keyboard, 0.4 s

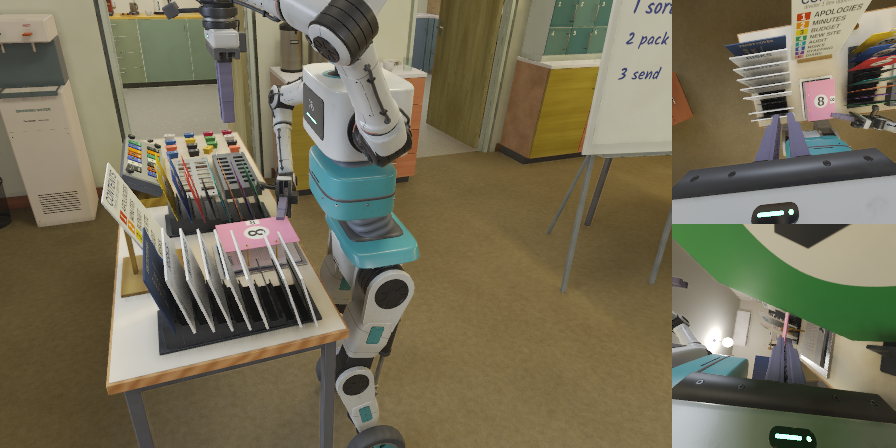R -149 665 1220, 2 2 -100, -2 100 2, 2. L -214 273 939, 0 100 -1, -35 0 94, 14. Base. Camera 1540, 1 49 87, 100 -3 0

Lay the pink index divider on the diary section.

R> f12 i4 j2 x1
